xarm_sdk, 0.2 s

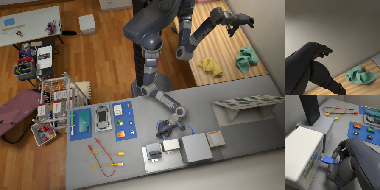R 412 -538 45, 29 -36 -89, -73 -68 4, 5, tips 18 32 107, 18 60 108, 6 45 62, -10 43 56, -22 42 51. L 472 198 426, 36 35 -87, -61 -61 -50, 96, tips 15 12 123, 21 -106 124, 4 -106 125, -13 -107 122, -28 -104 102. Base. Camera 412 -768 1157, -24 33 -91, 82 57 -1
right.set_servo_cartesian([411.6, -538.1, 44.9, 177.4, -27.2, -45.6])
right.set_gripper_position(47)
right.move_thumb(18.0, 32.2, 106.6)
right.move_index(18.5, 59.8, 108.3)
right.move_middle(6.4, 45.1, 62.1)
right.move_ring(-9.8, 42.9, 56.2)
right.move_little(-21.7, 41.7, 51.1)
left.set_servo_cartesian([471.9, 197.6, 426.4, -150.0, -0.3, -45.1])
left.set_gripper_position(850)
left.move_thumb(15.0, 12.0, 123.1)
left.move_index(21.1, -105.7, 124.2)
left.move_middle(4.0, -106.2, 125.3)
left.move_ring(-12.6, -106.9, 121.5)
left.move_little(-28.2, -104.4, 102.2)
base.move(0.0, 0.0, 0.0)

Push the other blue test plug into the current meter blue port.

right.set_servo_cartesian([413.9, -541.0, 45.1, 177.3, -27.3, -45.6])
right.set_gripper_position(0)
right.move_thumb(18.0, 38.5, 103.4)
right.move_index(20.0, 51.0, 103.4)
right.move_middle(6.4, 45.2, 62.1)
right.move_ring(-10.0, 42.8, 55.9)
right.move_little(-21.3, 41.7, 51.1)
left.set_servo_cartesian([472.1, 197.6, 426.3, -150.0, -0.3, -45.1])
base.move(0.1, -0.1, 0.0)
